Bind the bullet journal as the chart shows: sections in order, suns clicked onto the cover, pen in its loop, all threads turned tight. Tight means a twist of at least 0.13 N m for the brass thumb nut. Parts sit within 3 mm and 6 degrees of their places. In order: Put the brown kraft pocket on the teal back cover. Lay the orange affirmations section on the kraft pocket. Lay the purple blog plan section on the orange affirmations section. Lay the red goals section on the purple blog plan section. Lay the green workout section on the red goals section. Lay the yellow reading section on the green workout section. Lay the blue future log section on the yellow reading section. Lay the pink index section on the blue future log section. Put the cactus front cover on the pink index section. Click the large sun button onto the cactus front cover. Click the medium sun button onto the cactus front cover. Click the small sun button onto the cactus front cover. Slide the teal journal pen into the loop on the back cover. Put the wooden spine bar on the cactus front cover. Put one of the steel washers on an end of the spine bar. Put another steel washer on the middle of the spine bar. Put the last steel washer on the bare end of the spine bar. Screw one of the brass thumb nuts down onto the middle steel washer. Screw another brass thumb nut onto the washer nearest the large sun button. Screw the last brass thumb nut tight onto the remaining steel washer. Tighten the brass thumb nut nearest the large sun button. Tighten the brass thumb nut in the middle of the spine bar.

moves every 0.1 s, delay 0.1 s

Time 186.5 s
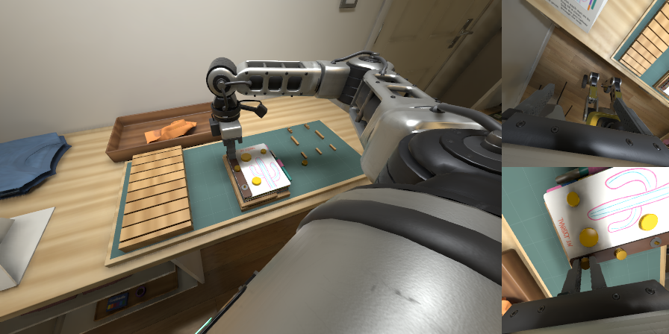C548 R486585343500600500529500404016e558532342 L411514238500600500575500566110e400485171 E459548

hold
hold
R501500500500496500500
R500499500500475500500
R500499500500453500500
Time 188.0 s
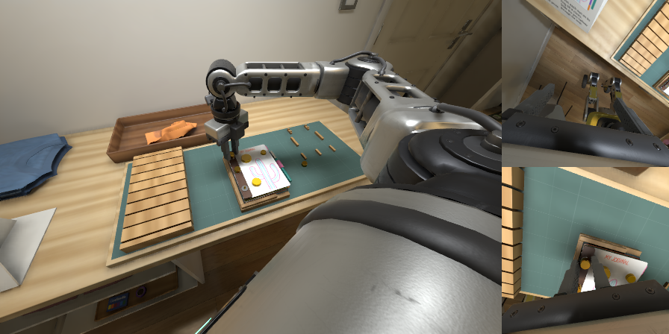C548 R486585343500600500555500583023e558532342 L411515238500600500575500566110e400486171 E459548

R500500500500440500500
R500500500500439501500e501496500
R500500500500439500500
R500500500500440500500
R500500500500440500500
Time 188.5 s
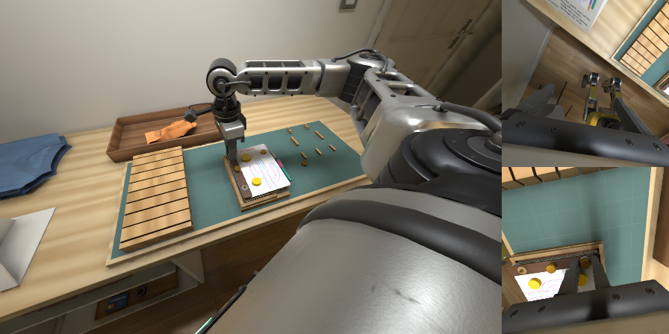C548 R486585343500600500449500586023e558531342 L411515238500600500575500566110e400486171 E459548

R500500500500440500500
R500500500500440500500
R500500500500439500500
R500500500500439500500e501497500
R500500500500440500500
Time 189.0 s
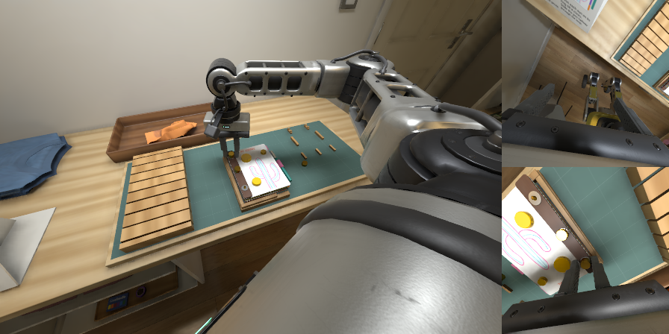C548 R486585343500600500400500492023e558531342 L411515238500600500575500566110e400486171 E459548

R500500500500440500500
R500500500500444500500
R500500500500464500500
hold
R500500500500498500500
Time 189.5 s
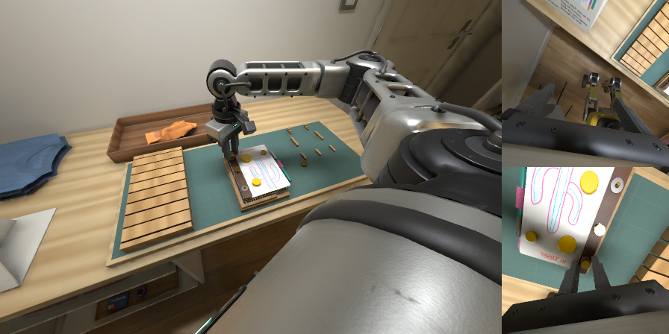C548 R486586343500600500441500419023e558531342 L411516238500600500575500566110e400486171 E459548

hold
R500500500500500500477
hold
hold
hold
R500500500500504500500
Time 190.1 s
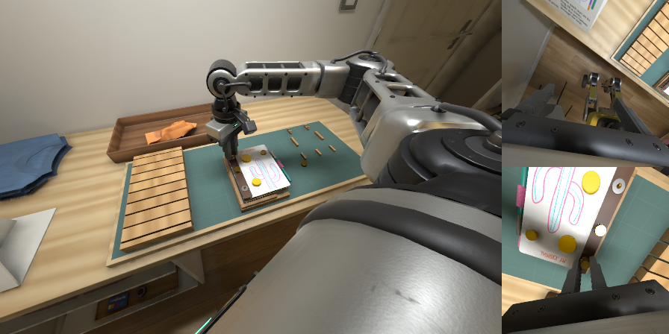C548 R486586343500600500443500418016e558531342 L411516238500600500575500566110e400486171 E459548

R500500500500525500500
R500500500500548500500e501499500
R500500500500558500500
R500500500500560500500
R500500500500560500500
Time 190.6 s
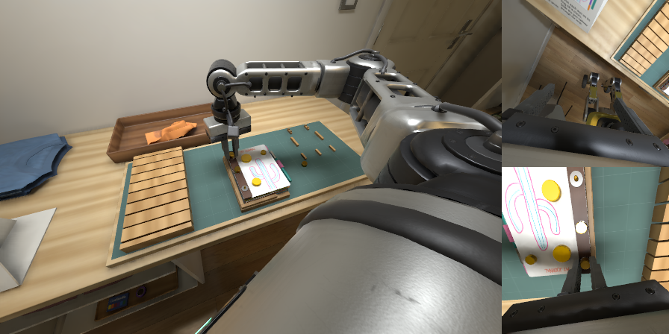C548 R486586343500600500407500463016e558531342 L411516238500600500575500566110e400486171 E459548

R500500500500561500500e501499500
R500500500500561500500
R500500500499560500500
R500500500499560500500
R500500500500561500500e501500500
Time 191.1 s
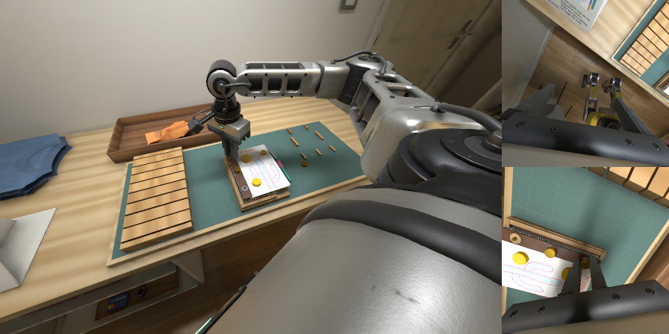C548 R486586343500600500426500567016e558532342 L411516238500600500575500566110e400486171 E459548

R500500500500561500500
R500500500500560500500
R500500500500560500500
R500500500500561500500e501499500
R500500500499561500500
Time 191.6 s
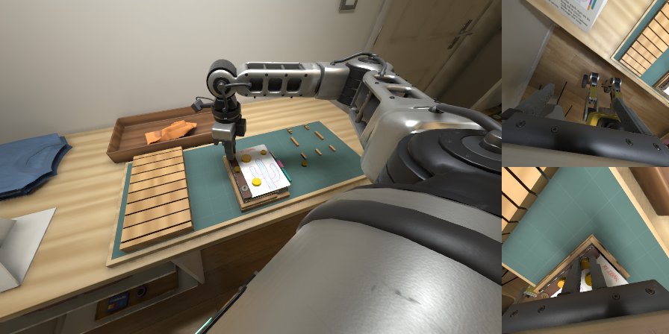C548 R486586343500600500518500598016e558532342 L411516238500600500575500566110e400486171 E459548

R500500500499560500500
R500500500500560500500
R500500500500560500500e501500500
R500500500500561500500
R500500500500561500500
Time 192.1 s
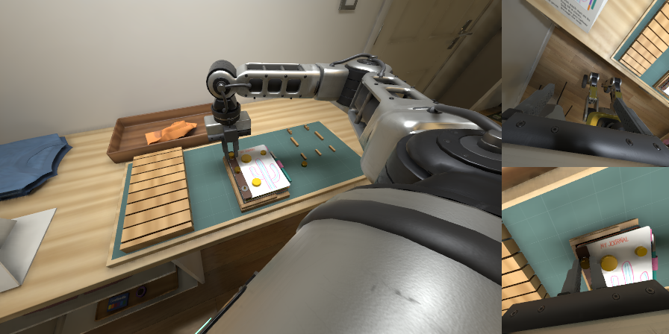C548 R486586343500600500599500516016e558533342 L411516238500600500575500566110e400486171 E459548

R500500500500560500500e501500500
R500500499499560500500
R500500500499561500500
R500500500500557500500
R500500500500536500500
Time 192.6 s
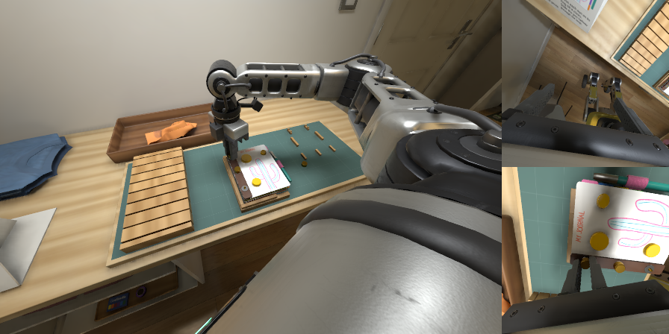C548 R486586343500600500557500418016e558533341 L411516238500600500575500566110e400486171 E459548

hold
hold
hold
R500500500500500500510
R500500500500500500506
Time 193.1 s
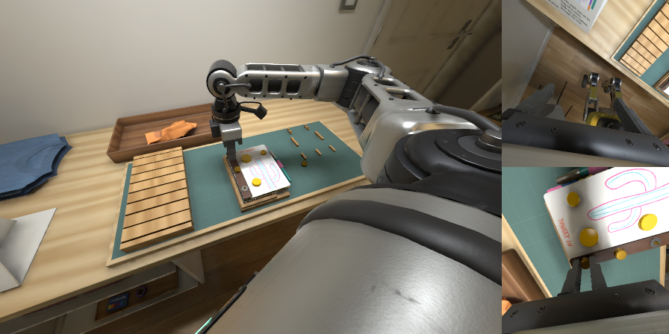C548 R486586343500600500529500404016e558533341 L411516238500600500575500566110e400486171 E459548

hold
hold
R500500500500487500500e500497500
R500500500500463500500
R500500500500446500500
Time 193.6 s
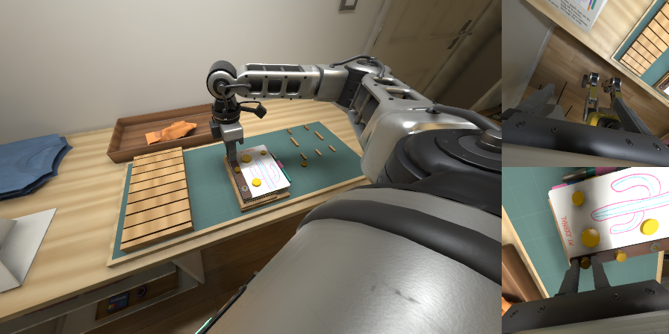C548 R486586343500600500535500406022e558533341 L411516238500600500575500566110e400486171 E459548

R500501500500440500500
R500500500500439500500
R500500500500440500500e499496501
R500500500500440500500
R500499500500440500500
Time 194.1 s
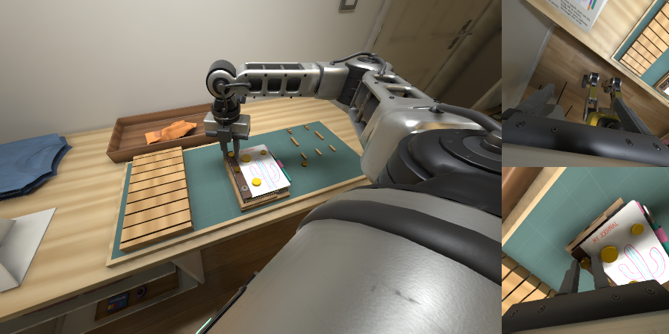C548 R486585343500600500600500497022e558531342 L411515238500600500575500566110e400485171 E459548

R500499500500439500500
R500501500500439500500
R500500500500440501500
R500500500500440501500e500496500
R500500500500439500500
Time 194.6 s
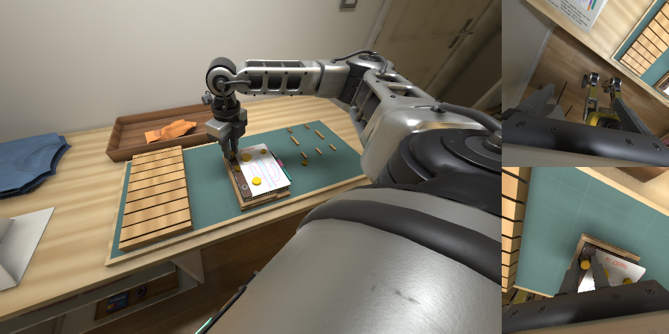C548 R486585343500600500556500583022e558531342 L411514238500600500575500566110e400485171 E459548

R500500500501439500500
R500500500500440500500
R500500500500440500500
R500500500500440500500
R500500500500439500500e501496500
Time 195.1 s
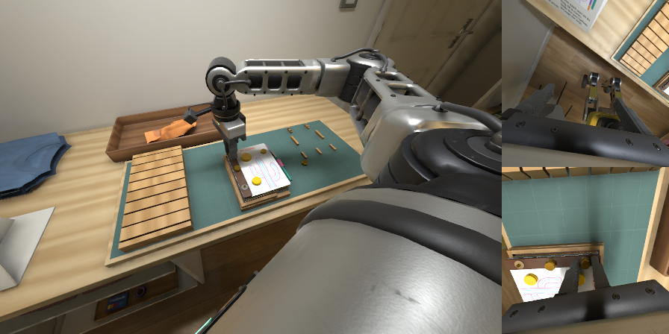C548 R486585343500600500450500586022e558530342 L411514238500600500575500566110e400485172 E459548

R500500500500439500500
R500500500500440500500
R500501500500440500500
R500500500500440500500
R500500500500440500500
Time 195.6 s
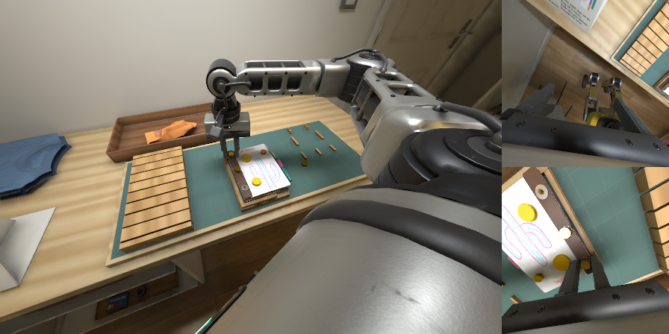C548 R486585343500600500402500481022e558531342 L411515238500600500575500566110e400486171 E459548

R500500500500439500500
R500500500500453500500
R500500500500477500500
hold
hold
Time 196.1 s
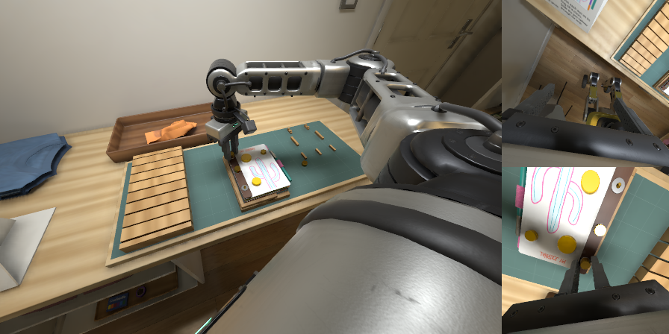C548 R486585343500600500443500418022e558531342 L411515238500600500575500566110e400486171 E459548

R500500500500500500477
hold
hold
hold
R500500500500504500500
R500500500500525500500e501497500
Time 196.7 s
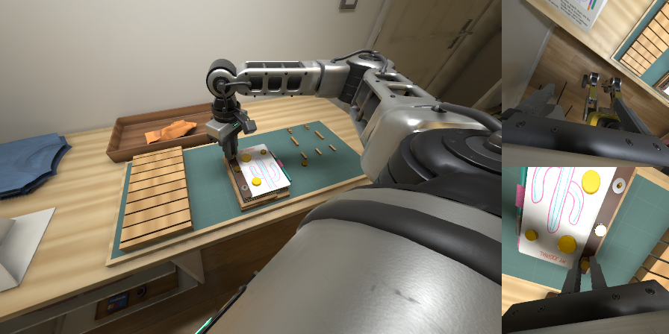C548 R486585343500600500443500418017e558531342 L411515238500600500575500566110e400486171 E459548

R500500500500548500500
R500500500500558500500
R500500500500560500500
R500500500500560500500
R500500500500560500500e501499500
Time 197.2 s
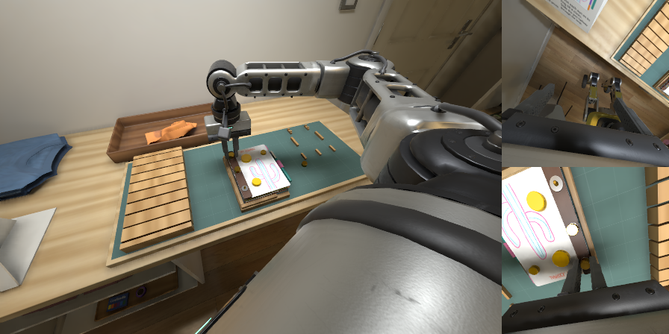C548 R486586343500600500404500473017e558531342 L411516238500600500575500566110e400486171 E459548

R500500500500561500500
R500500500499561500500
R500500500499561500500
R500500500500560500500e501499500
R500500500500560500500
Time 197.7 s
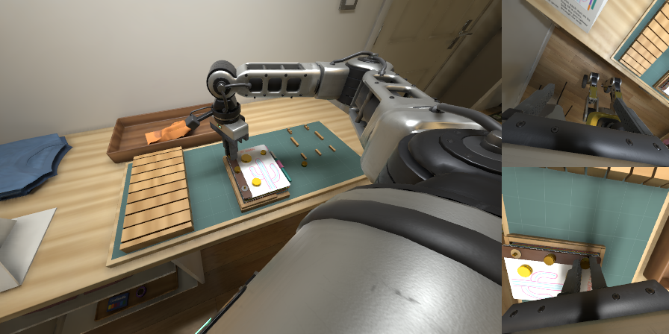C548 R486586343500600500443500582017e558532342 L411516238500600500575500566110e400486171 E459548

R500500500500561500500
R500500500500561500500
R500500500500560500500
R500500500500560500500e501499500
R500500500500560500500
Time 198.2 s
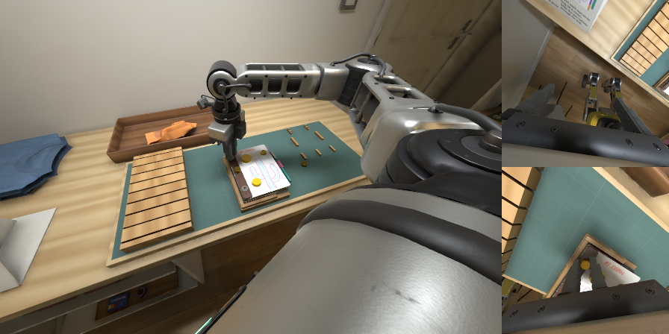C548 R486586343500600500549500587017e558533342 L411516238500600500575500566110e400486171 E459548

R500500500499561500500
R500500500499561500500
R500500500500560500500e501499500
R500500500500560500500
R500500500500561500500
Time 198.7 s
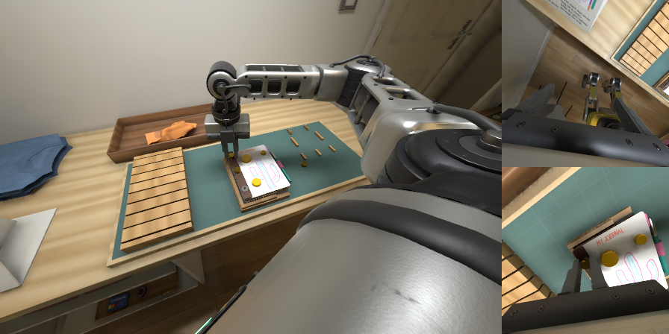C548 R486586343500600500600500494017e558533342 L411516238500600500575500566110e400486171 E459548

R500500500500561500500
R500500500500560500500e501500500
R500500500500556500500
R500500500500536500500
hold
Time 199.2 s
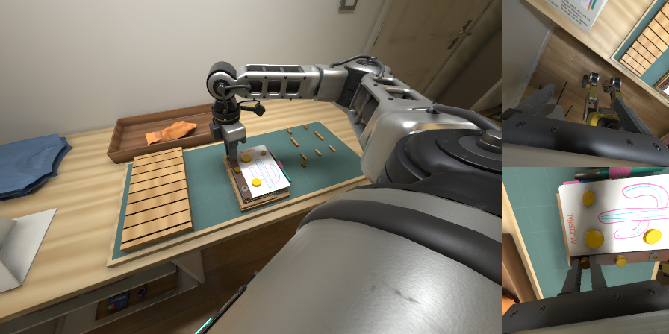C548 R486586343500600500540500408017e558533342 L411516238500600500575500566110e400486171 E459548

R500500500500502500500
hold
R500500500500500500510
R500500500500500500506
hold
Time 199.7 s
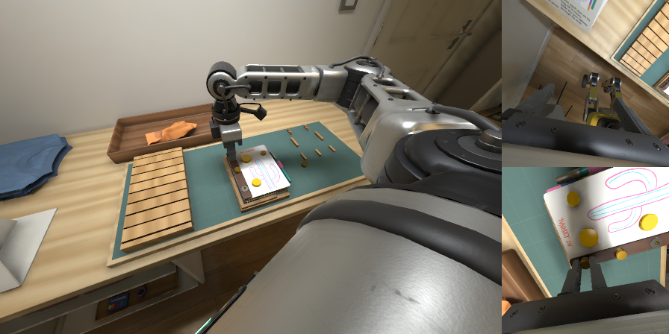C548 R486587343500600500529500404027e558534341 L411516238500600500575500566110e400486171 E459548

hold
R500500500500496500500
R500500500500475500500
R500500500500453500500
R500500500500442500500
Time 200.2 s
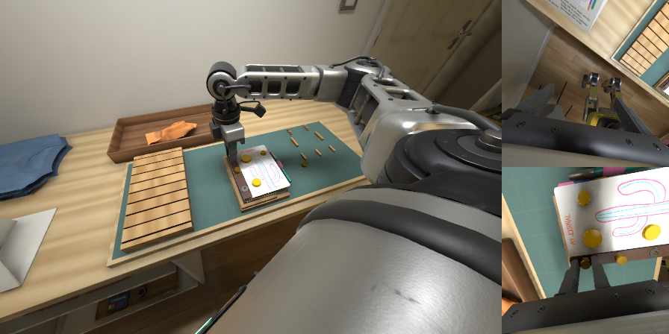C548 R486586343500600500551500414023e558534341 L411516238500600500575500566110e400486171 E459548

R500500500500440500500e499495501
R500500500500439500500
R500499500500439500500
R500499500500440500500
R500500500500440500500
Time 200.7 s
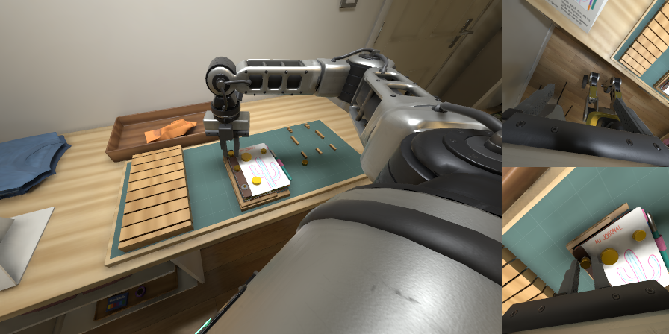C548 R486584343500600500600500497023e558531342 L411514238500600500575500566110e400485172 E459548

R500500500500440500500
R500500500500439500500
R500500500500439500500e501496500
R500500500500440501500
R500500500500440501500
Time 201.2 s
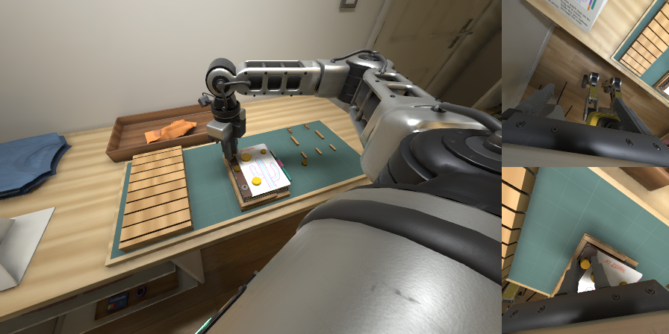C548 R486585343500600500546500589023e558531342 L411515238500600500575500566110e400485171 E459548

R500501500500440500500
R500500500500439500500
R500500500500439500500
R500500500500440500500e501498500
R500500500500440500500
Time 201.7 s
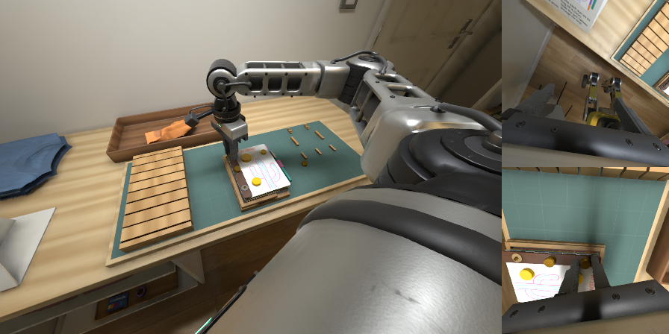C548 R486585343500600500440500580023e558531342 L411515238500600500575500566110e400486171 E459548

R500500500500440500500
R500500500500439500500
R500500500500439500500
R500500500500440500500e501498500
R500500500500440500500
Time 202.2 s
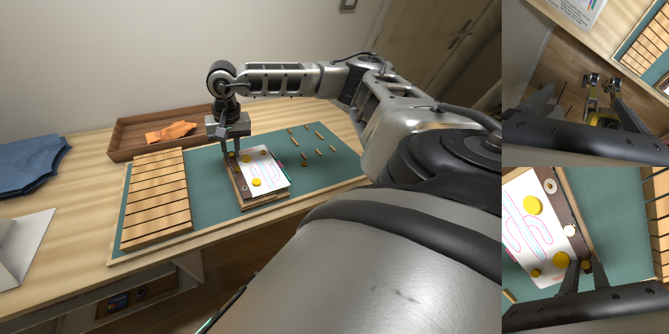C548 R486586343500600500405500470023e558532342 L411516238500600500575500566110e400486171 E459548

R500500500500444500500
R500501500500464500500
R500500500
R500500500500498500500
hold
